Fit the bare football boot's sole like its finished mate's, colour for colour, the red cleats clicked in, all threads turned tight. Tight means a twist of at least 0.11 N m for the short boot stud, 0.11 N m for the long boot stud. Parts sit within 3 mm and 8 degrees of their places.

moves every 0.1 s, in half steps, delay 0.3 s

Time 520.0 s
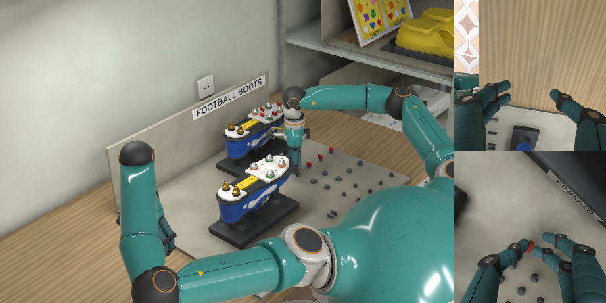C530 R539760667500600500504500600011t500490646i512528647m488508646e612699648 L448726534500600500418500558062t500540645i512461646m488461647e461698468

R500496500
R500490500
R500476500
R498460499
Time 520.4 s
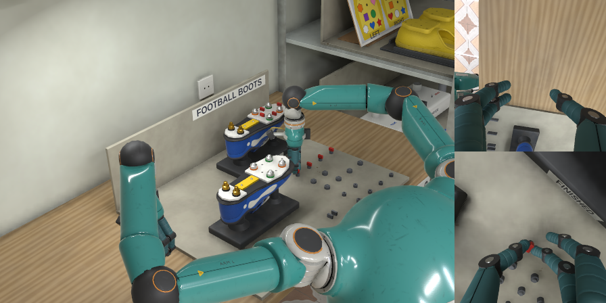C530 R539760667500600500504500600013t500491646i512534647m488507646e612699648 L448726534500600500418500558062t500540645i512461646m488461647e461698468

R494438491500502500500
R489420479500504500500
R478410463501508498500e477452480
R469412449501510498500e471450475
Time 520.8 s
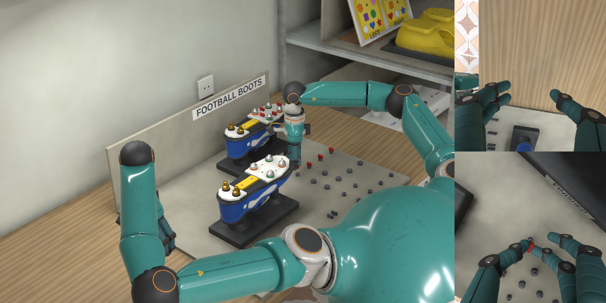C530 R539753667500600500504500600014t500491645i512536647m488508646e612696647 L448726534500600500418500558062t500540645i512461646m488461647e461698468

R463422436500510500500e467456475
R459434428500510500500e463462472
R454440422500510500500
R452448418500510500500
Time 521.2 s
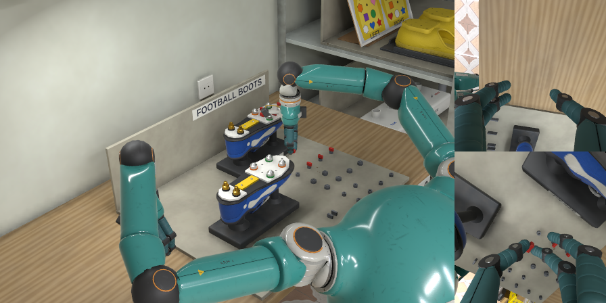C530 R535736659500600500509500600014t500491645i512536647m488508646e608688643 L448726534500600500418500558062t500540645i512461646m488461647e461698468

R448460413498510499500
R450472411500510500500
R452486415500510500500
R455500423500510500500
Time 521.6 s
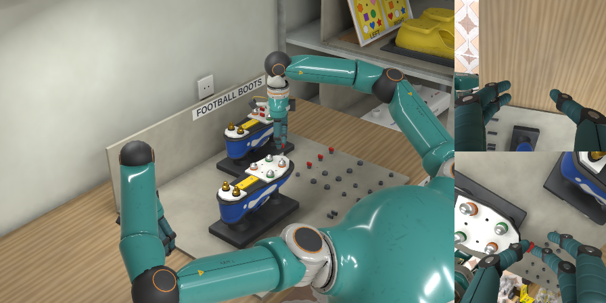C530 R524722640500600500518500598014t500491645i512536647m488508646e595679635 L448726534500600500418500558062t500540645i512461646m488461647e461698468

R465518441499508502500
R476528462499506502500
R487530480e491504496
R496524492500502500500
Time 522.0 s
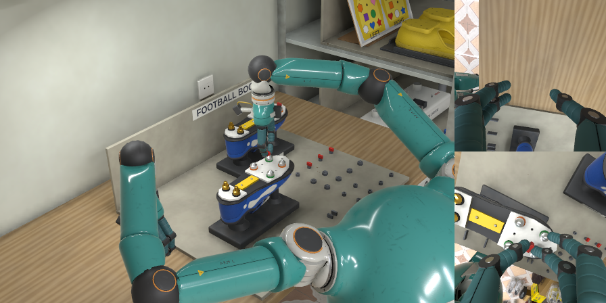C530 R514720622500600500525500597014t500491645i512536647m488508646e586677628 L448726534500600500418500558062t500540645i512461646m488461647e461698468

R498512499
hold
hold
hold
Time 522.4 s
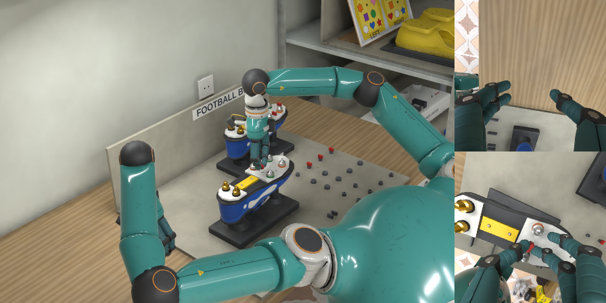C530 R511726618500600500528500596014t500491645i512536647m488508646e585678628 L448726534500600500418500558062t500540645i512461646m488461647e461698468

hold
R502504501
R503508502
R502510501
R500508500
hold
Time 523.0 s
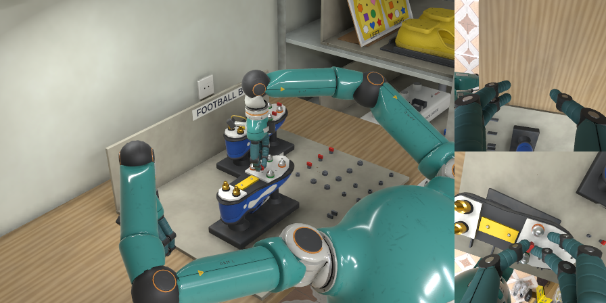C530 R512726618500600500528500596014t500491645i512536647m488508646e585679628 L448726534500600500418500558062t500540645i512461646m488461647e461698468

R500504500
hold
hold
hold
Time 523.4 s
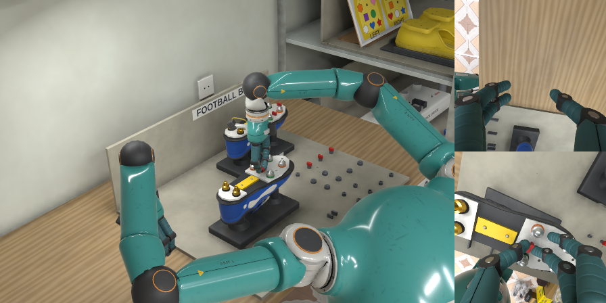C530 R512728619500600500528500596013t500491645i512536647m488508646e586679629 L448726534500600500418500558062t500540645i512461646m488461647e461698468

R500500500
R500496500
R500492500
R500488500
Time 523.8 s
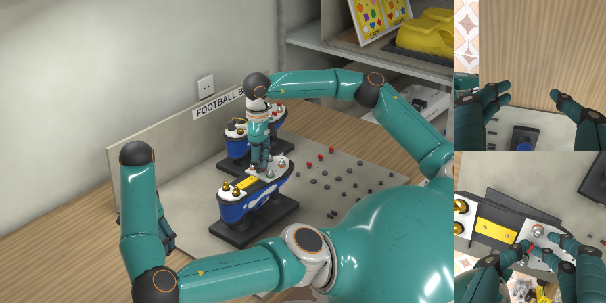C530 R512728619500600500528500596013t500491645i512536647m488507646e586679629 L448726534500600500418500558062t500540645i512461646m488461647e461698468

hold
hold
hold
hold
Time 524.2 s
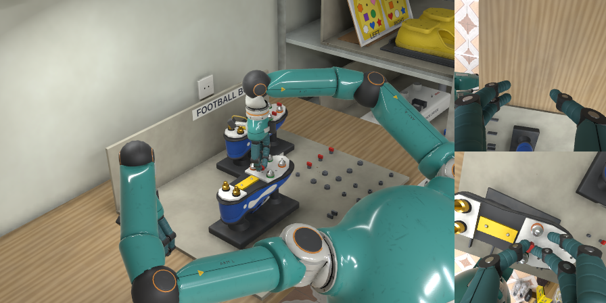C530 R512726619500600500528500596013t500491645i512536647m488508646e586678628 L448726534500600500418500558062t500540645i512461646m488461647e461698468

hold
R498504499499500492500
R498508499498500486500
R498508499
R500506500
hold
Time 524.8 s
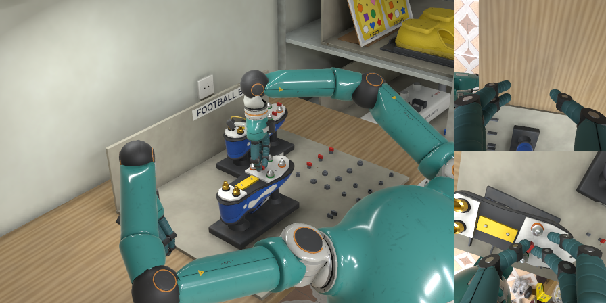C530 R512726618504600499528499596013t500491645i512536647m488508646e584679627 L448726534500600500418500558062t500540645i512461646m488461647e461698468

R500504500
hold
hold
Rt500499500i500505499m500498498
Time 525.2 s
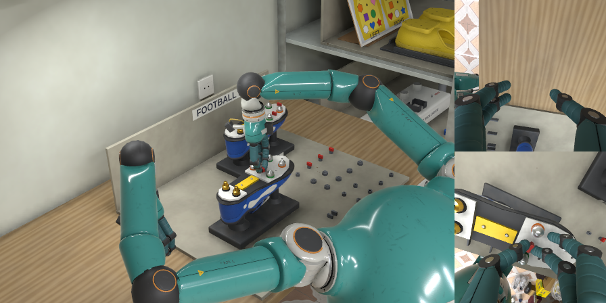C530 R512728618506600499528499596013t500491645i512536647m488508646e582680626 L448726534500600500418500558062t500540645i512461646m488461647e461698468

hold
Ri500505499m500497498
Rt500502500i500503500m500495498
R500498500i500501500
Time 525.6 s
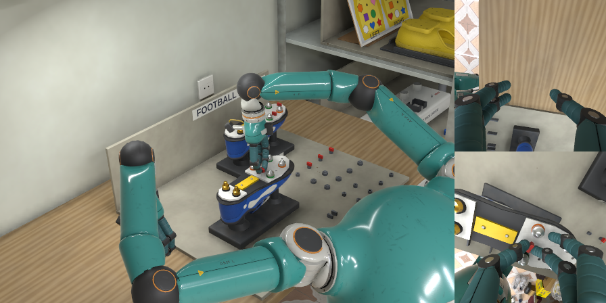C530 R512728618506600499528499596017t500490646i512539646m488508646e582680626 L448726534500600500418500558062t500540645i512461646m488461647e461698468

R500484500t500504500
R502470501
R509456514500498500500
R520452533
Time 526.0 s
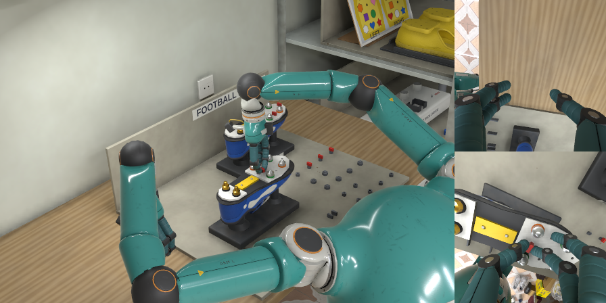C530 R512727619506600499528499596017t500490646i512541646m488507646e582679626 L448726534500600500418500558062t500540645i512461646m488461647e461698468

R536468558499496502500
R549492578499492502500
R553514586499492502500
R551526584502494501500
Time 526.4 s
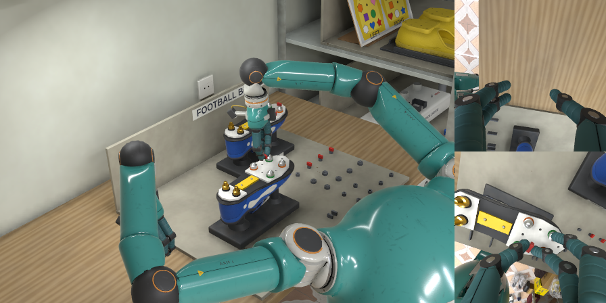C530 R515718623506600499526499596017t500491647i512541646m488508646e584677626 L448726534500600500418500558062t500540645i512461646m488461647e461698468

R549540580502494501500
R546550578500492503500e550524536
R543558573500492503500
R541564569500492503500
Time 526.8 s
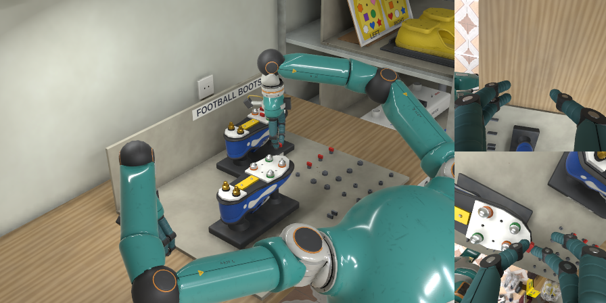C530 R527723644504600499520500598017t500491647i512541646m488508646e598681637 L448726534501600500418500558062t500540645i512461646m488461647e461698468

R538574562500494503500
R533578553502494501500
R526576542502492501500
R517572531500492503500
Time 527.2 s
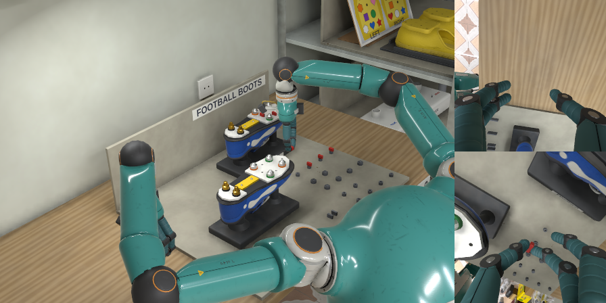C530 R535735658502600499515500599017t500491647i512541646m488508646e605686642 L448726534500600500418500558062t500540645i512461646m488461647e461698468

R511562518500494503500
R506552509
R502536504500498500500
R502524501
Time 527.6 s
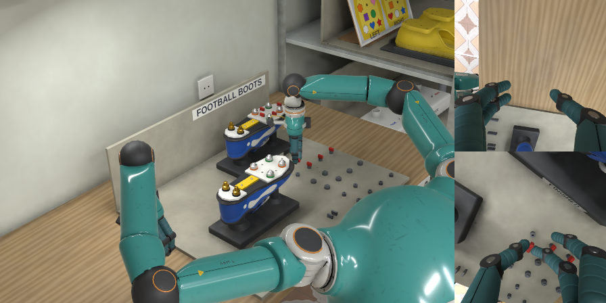C530 R540751666500600500510500599017t500491647i512541646m488508646e612694646 L448726534500600500418500558062t500540645i512461646m488461647e461698468

R500512500
hold
hold
hold
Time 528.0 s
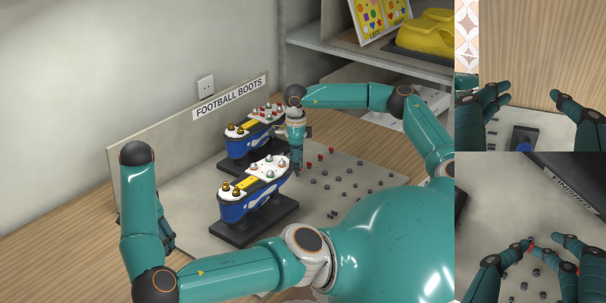C530 R541759667500600500508500600017t500491647i512541646m488508646e613699648 L448726534500600500418500558062t500540645i512461646m488461647e461698468

hold
R499504502
R496508502
R497508500e500494497
R500506500e498494499
R500504500
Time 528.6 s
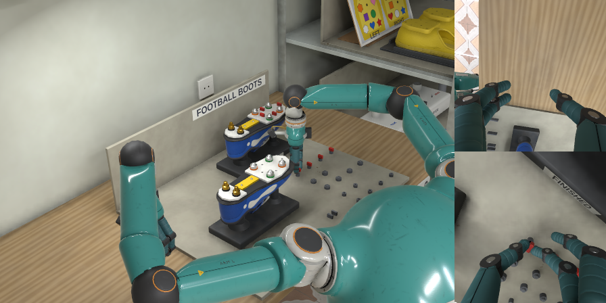C530 R540760667500600500509500600017t500491647i512541646m488508646e613699648 L448726534500600500418500558062t500540645i512461646m488461647e461698468

R500506500
hold
R500502500
hold
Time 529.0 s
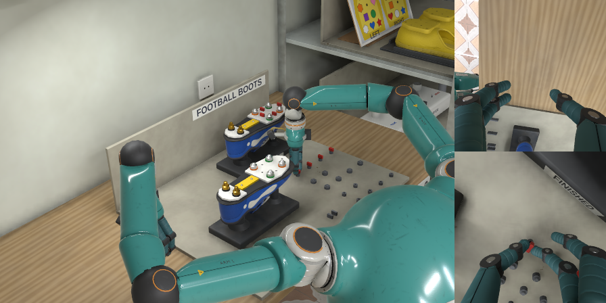C530 R540761667500600500509500600017t500491647i512541646m488508646e612699648 L448726534500600500418500558062t500540645i512461646m488461647e461698468

hold
hold
Rt500497499m500503499
hold
Rt500497499
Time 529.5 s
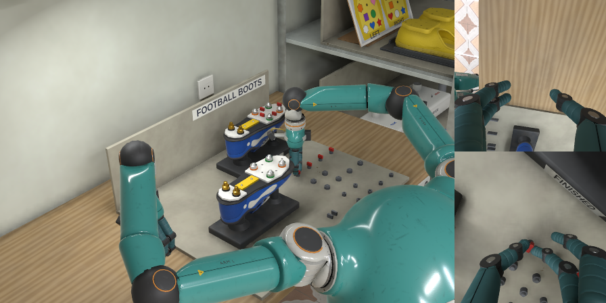C530 R540761667500600500509500600017t500491647i512541646m488508646e612699648 L448726534500600500418500558062t500540645i512461646m488461647e461698468

Rt500497499m500503499
Rt500496499m500504500
Rt500496500m500505501
Rt500495500m500506501
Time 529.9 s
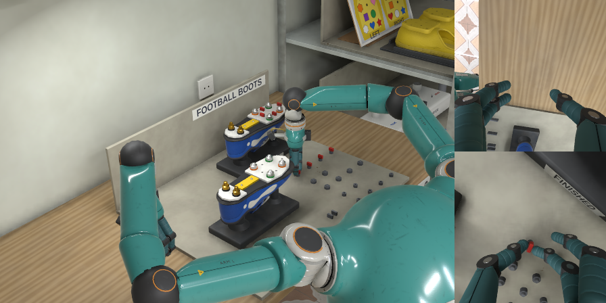C530 R540761667500600500509500600021t500488646i512541646m488510645e612699648 L448726534500600500418500558062t500540645i512461646m488461647e461698468

Rt500494500m500506501
Rt500494500m500506501
Rm500504501
hold
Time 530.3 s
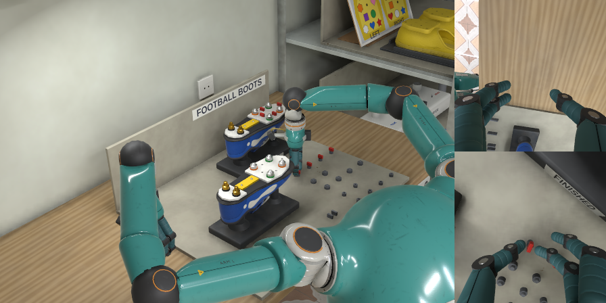C530 R540761667500600500509500600028t500483645i512541646m488515645e612699648 L448726534500600500418500558062t500540645i512461646m488461647e461698468

hold
R500496500t500504500i500496500m500497500
R500490500i500488500m500496500
R500486500500504500500t500504500i500488500m500496500
R500486500500510500500t500503500i500488500
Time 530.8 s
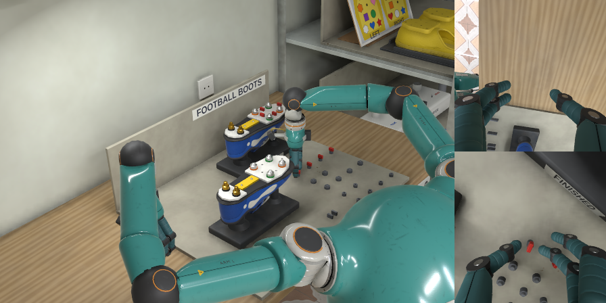C530 R540761667500600500509500600036t500477645i512541646m488520646e612699648 L448726534500600500418500558062t500540645i512461646m488461647e461698468

R499488502500516500500i500488500
R499490502500520500500i500488500
R498494499500514500500i500499500
R498496499t500504499i500501499m500496499
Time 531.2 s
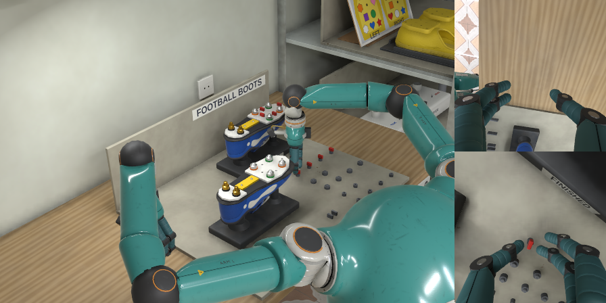C530 R540758667500600500514500599023t500482645i512528646m488516646e612697647 L448726534500600500418500558062t500540645i512461646m488461647e461698468

Rt500500501i500497500m500500501
Rt500499500i500496500
Rm500501501
hold
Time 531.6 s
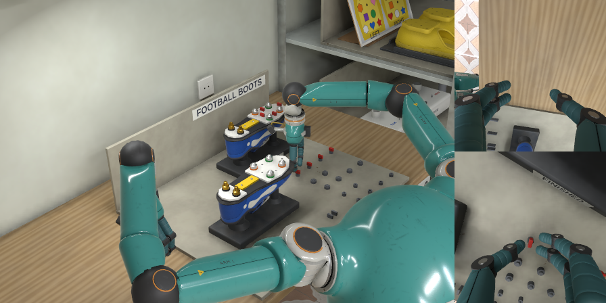C530 R540757667500600500522500598017t500485645i512523646m488515646e612697647 L448726534500600500418500558062t500540645i512461646m488461647e461698468

Ri500497500
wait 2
R500504500500488500500
R501510498500476500500
R500512497499472502500
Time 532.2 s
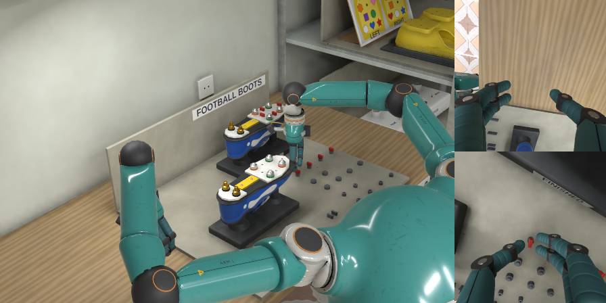C530 R540757667500600500521500598016t500483645i512517646m488516647e612697647 L448726534500600500418500558062t500540645i512461646m488461647e461698468

R501512498499474502500
R500512500500484500500
R500510500
R500508500
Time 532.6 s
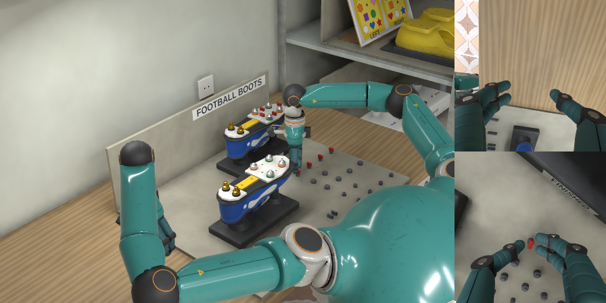C530 R540758666500600500507500600016t500483645i512516646m488516647e612698648 L448726534500600500418500558062t500540645i512461646m488461647e461698468

hold
hold
hold
Rt500503501i500504500m500496500
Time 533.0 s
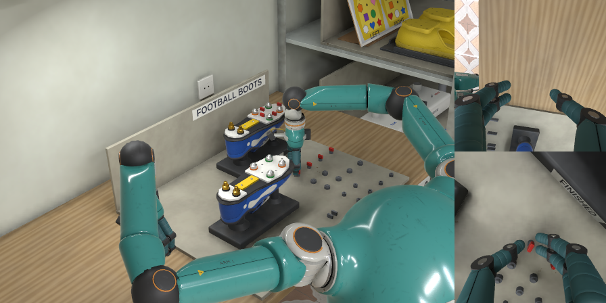C530 R540761666500600500500500600016t500483645i512516646m488516647e613699648 L448726534500600500418500558062t500540645i512461646m488461647e461698468

Ri500505501
Rt500503501i500505501m500495499
Rt500505500i500505501m500495499
Rt500505499i500505500m500495498
Ri500504500m500495499
Ri500504500
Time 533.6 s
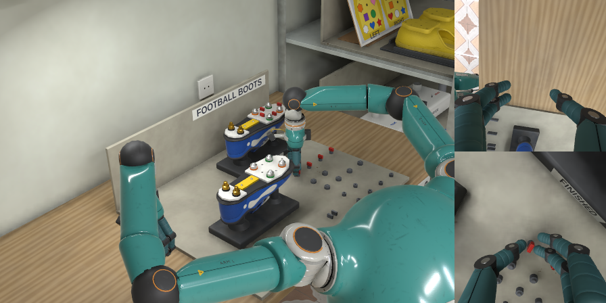C530 R540761666500600500501500600014t500486646i512520647m488512647e613699648 L448726534500600500418500558062t500540645i512461646m488461647e461698468

Rt500503500i500505500m500496499
Rt500505500i500505500m500495499
Ri500505500m500495498
Rt500505499i500505500m500494498
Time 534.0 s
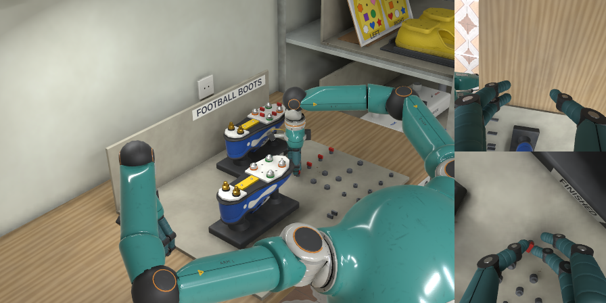C530 R540761666500600500501500600011t500489646i512526647m488508646e613699648 L448726534500600500418500558062t500540645i512461646m488461647e461698468

R500502500t500504498i500505500
Rt500503497i500505500
hold
hold
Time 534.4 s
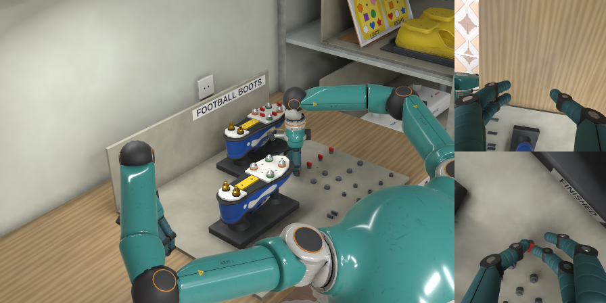C530 R540761666500600500501500600011t500491646i512531647m488508647e613699648 L448726534500600500418500558062t500540645i512461646m488461647e461698468

R500502500
hold
hold
R500498500t500500501i500505500m500497499
R500492500m500497498
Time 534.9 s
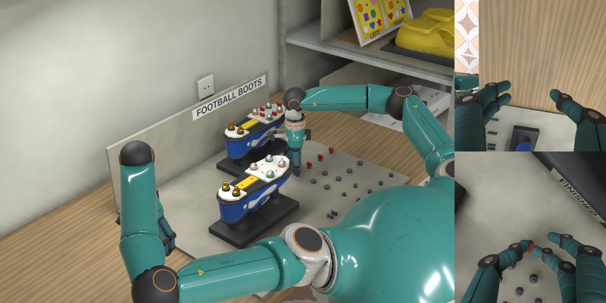C530 R540761667500600500501500600014t500491645i512536647m488508646e613699648 L448726534500600500418500558062t500540645i512461646m488461647e461698468

R500478500t500501501
R498462499t500503500m500496498
R495442494500502500500t500504499m500495498
R491426486500504500500t500505497m500494497
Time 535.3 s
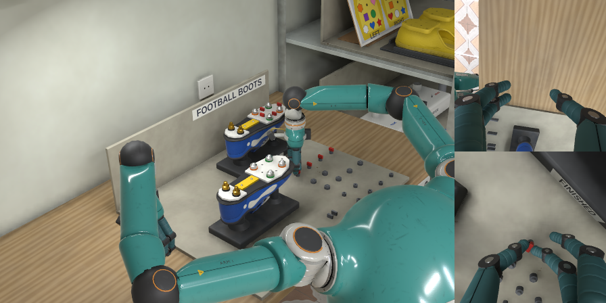C530 R540759667500600500500500600017t500489647i512540647m488507646e613699648 L448726534500600500418500558062t500540645i512461646m488461647e461698468

R483416472500508500500
R476416459500510500500
R470420447500510500500t500500499m500498500e470454477
R465428441500510500500m500497500e468454473
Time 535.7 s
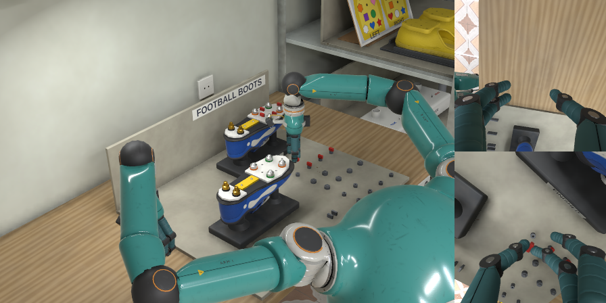C530 R538744663500600500504500600016t500491646i512540647m488507646e611692646 L448726534500600500418500558062t500540645i512461646m488461647e461698468

R460434434500510500500t500501500
R458442430500510500500t500502500m500495499
R456450426500510500500t500504500m500494497
R454458422500510500500t500505500m500495498
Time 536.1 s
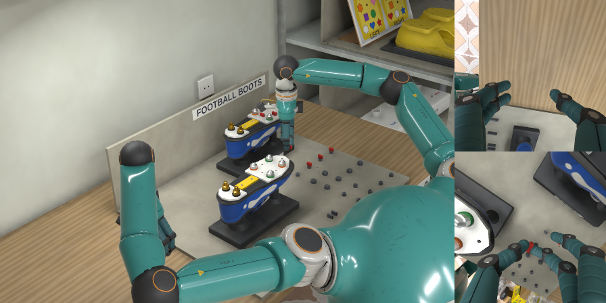C530 R530728651500600500511500599017t500489646i512540647m488507646e604683640 L448726534500600500418500558062t500540645i512461646m488461647e461698468

R452468418498510499500
R452480418500510500500
R456498426500510500500
R462516438500510500500
